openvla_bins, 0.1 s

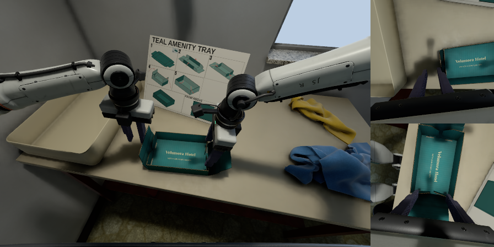R 83 93 521, -15 62 77, 10 -77 63, 87. L -167 50 514, -10 63 77, 99 14 1, 31. Base. Head 0 50. Camera 519, 0 -64 -77

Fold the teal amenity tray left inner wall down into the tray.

128 128 128 128 128 128 174 133 129 128 126 133 124 66 128 128 128 128 128
